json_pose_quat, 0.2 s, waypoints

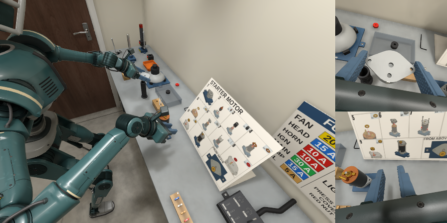R 533 -330 198, 75 19 -64, 24 -97 -1, 24. L 539 74 199, 79 5 -61, 5 -100 -1, 85. Base. Camera 369 -663 673, 28 64 -71, 93 -37 3
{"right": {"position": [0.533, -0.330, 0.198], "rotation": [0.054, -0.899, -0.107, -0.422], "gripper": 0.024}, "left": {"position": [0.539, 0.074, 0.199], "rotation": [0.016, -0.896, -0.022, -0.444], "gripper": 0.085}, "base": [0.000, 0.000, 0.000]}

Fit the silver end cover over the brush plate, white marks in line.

{"right": {"position": [0.533, -0.331, 0.198]}, "left": {"gripper": 0.080}, "base": [0.002, -0.034, 0.000]}
